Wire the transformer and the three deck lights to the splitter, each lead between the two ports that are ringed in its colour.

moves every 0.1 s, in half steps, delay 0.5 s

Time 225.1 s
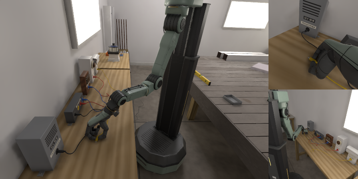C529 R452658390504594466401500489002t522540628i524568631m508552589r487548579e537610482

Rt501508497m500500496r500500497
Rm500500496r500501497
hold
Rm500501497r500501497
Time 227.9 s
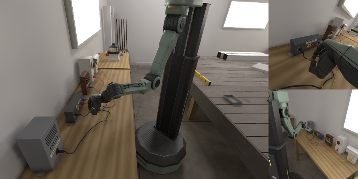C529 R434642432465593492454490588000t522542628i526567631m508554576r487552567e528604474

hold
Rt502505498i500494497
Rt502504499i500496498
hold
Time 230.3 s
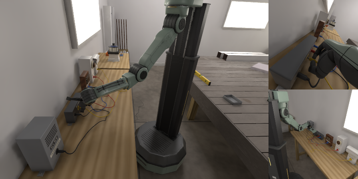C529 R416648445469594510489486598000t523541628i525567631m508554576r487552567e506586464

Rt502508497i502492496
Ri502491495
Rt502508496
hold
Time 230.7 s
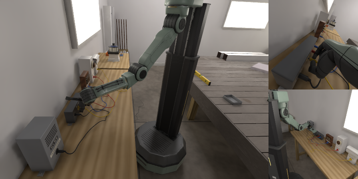C529 R415648445469594510489486598000t523542628i525567631m508554577r487552568e506585464

hold
hold
hold
hold
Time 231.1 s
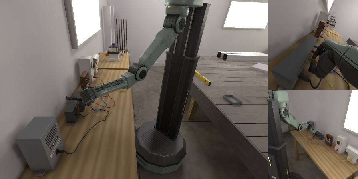C529 R415648446469594510489486598000t523542628i525567631m508554576r487552567e506585464

hold
hold
hold
Rt503511495i502488493m500500501r500500501
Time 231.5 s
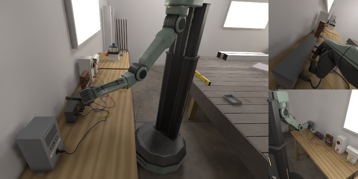C529 R415648446469594510489486598000t523542628i525567631m508554576r487552567e506585464

Rt504519490i504481488m500499502r500499502
R493500497t505526484i506475482r500500501
R491500497t505527483i506475481m500499500
R487498495t505527483i506474481m500501499
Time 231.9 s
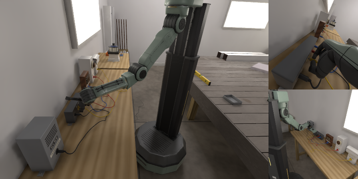C529 R415648445469594510489486598000t523542628i525567631m508554576r487552567e506585464

R483498492r500500499
R482498491
R482496491
R480496489t504526483
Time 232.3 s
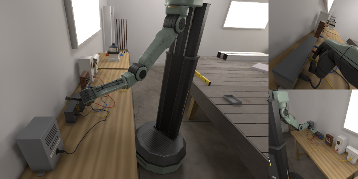C529 R415648445469594510489486598000t523543628i525567631m508553577r487551569e505584464

R483496490
R480496489
R475496488
R472496488
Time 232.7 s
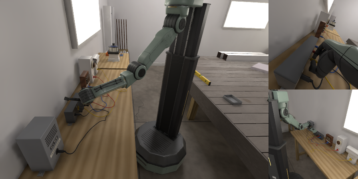C529 R413648445469594510489486598000t523544628i524568631m508554576r487551568e503581463

R472496488
hold
hold
hold
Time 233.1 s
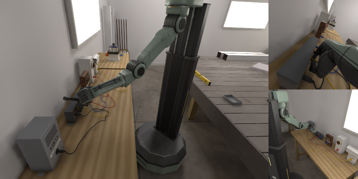C529 R413648445469595511490486598000t521544628i524568632m508554576r487551568e501579461

hold
hold
hold
hold
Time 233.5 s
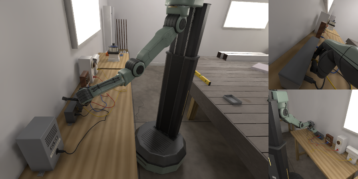C529 R412648445469595511490486598000t518545628i524569632m508554576r487551568e500577461

hold
hold
hold
hold
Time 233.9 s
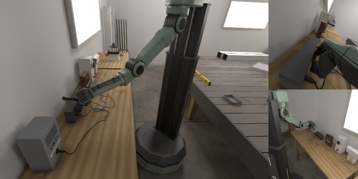C529 R412648445469595511490486599000t518545628i524569632m508554576r487551568e500577461

R488498493
R501500497
R504500499
R504500499
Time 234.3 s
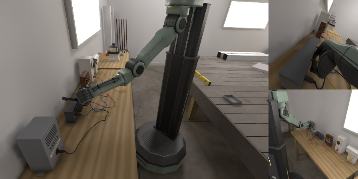C529 R412648445469594511490486599000t518545628i524569632m508554576r487551568e500577461

R504500499
hold
hold
hold
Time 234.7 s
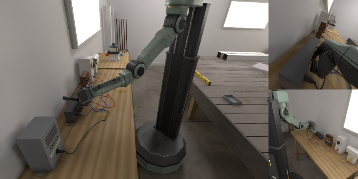C529 R412648445468594510490486599000t520544628i524568632m508554576r487551568e503582463

hold
R501500497t504518490i504481488
Rt501504498i501495498
R499500498t500499500i500500501
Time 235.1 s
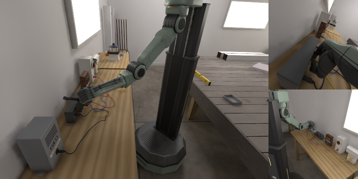C529 R412648445469594510489486598000t520544628i525568632m508554576r487551568e503582463

R502498499i500501500
R510490500t500499500
R520482501498500501500t500499500i500501499
R531476503495500503500t500496499i499504499
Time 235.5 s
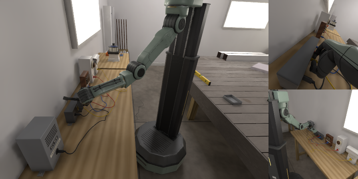C529 R412648445469594510489486598000t520544629i524568632m508554576r487551568e503581463

R541476503492500503500t501493500i499508499m500499505r500498504
R542480505492500503500t501493500i499508499m500500507r500497507
R539484505493500505500t502496500m500500507r500497508
R529492504495500503500m500500507r500499507
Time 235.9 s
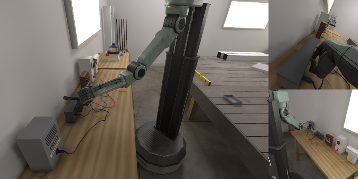C529 R414646445469594510489486598000t520542629i524569632m508554576r487551568e506585465

Rm500499506r500500505
Rm500499505r500500504
Ri500499500r500500502
hold
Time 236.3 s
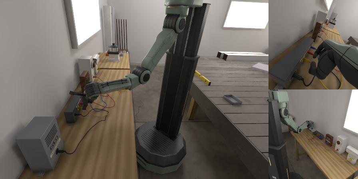C529 R422641446466594504489492599010t521536628i523577631m508554582r487549572e515595470

hold
Rt500500501
hold
hold
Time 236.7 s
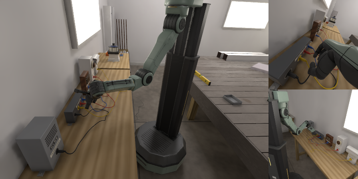C529 R425641446465594503489493599011t522535628i523578631m508553589r487548579e517597471

hold
hold
hold
hold
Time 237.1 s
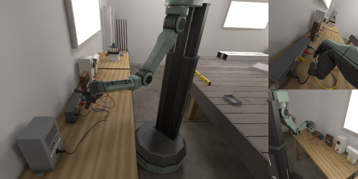C529 R425641446465594503489493599011t522535629i523577631m508553589r487548579e516597471

hold
hold
hold
hold
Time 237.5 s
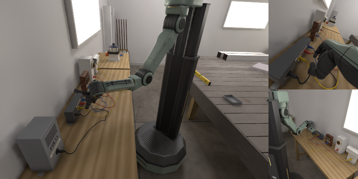C529 R425641446465594503489493599011t522535629i523577631m508553589r487548579e516597471

hold
hold
hold
hold
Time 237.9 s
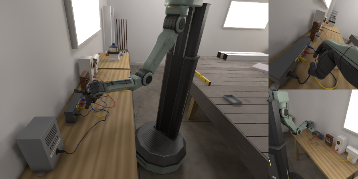C529 R425641446465594503489493599011t522535629i523577631m508553589r487548579e516597471

hold
hold
hold
R500482500497500499500t500497500i500503500
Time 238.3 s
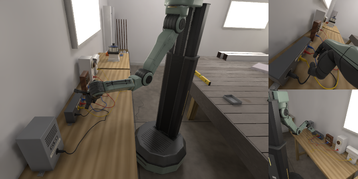C529 R425641446465594503489493599011t522535629i523577631m508553589r487548579e516597471

R500462500494500499500t500493500i499507499
R500450500494500499500t500490500i499510499
R500446500494500499500t499489502i498511501
R500452500494500499500t498490505i498509505
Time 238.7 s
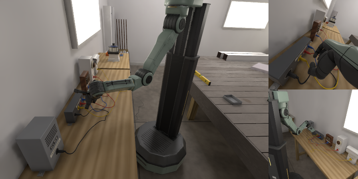C529 R425641446465594503489493599011t522535629i523577631m508553589r487548579e516597471

R500464500494500499500
R500480500t499497503
hold
Rt499500500
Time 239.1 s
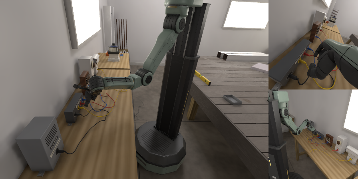C529 R425631446466594499489497599025t522526629i522587630m508553589r487548579e516596471

Rt501500500
hold
Rt501500500
hold
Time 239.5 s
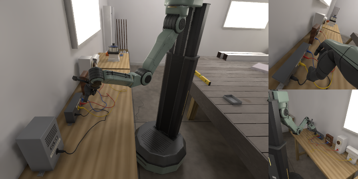C529 R425626445466594496489500599034t520520634i521593635m508553589r487548579e515596471

hold
hold
hold
hold
